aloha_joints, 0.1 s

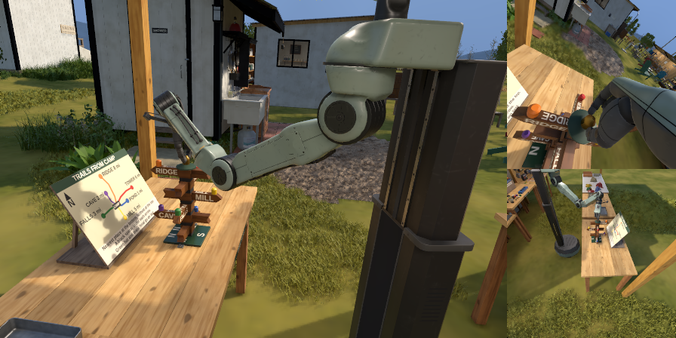R joints 42 52 74 -40 -109 57, 513 -559 357, -1 -3 -100, -46 -89 3, 14, tips 9 33 146, 22 79 149, 8 54 76, -14 52 68. Torso joints 660. Base. Camera 341 668 740, -8 -94 -33, -100 7 5
[0.740, 0.907, 1.286, -0.691, -1.897, 0.986, 0.12, 0.009, 0.033, 0.146, 0.022, 0.079, 0.149, 0.008, 0.054, 0.076, -0.014, 0.052, 0.068, 0.660, 0.000, 0.000, 0.000]

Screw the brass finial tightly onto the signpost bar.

[0.735, 0.960, 1.241, -0.694, -1.906, 0.983, 0.29, 0.018, 0.020, 0.148, 0.020, 0.095, 0.150, 0.008, 0.054, 0.084, -0.014, 0.049, 0.076, 0.660, 0.000, 0.000, 0.000]
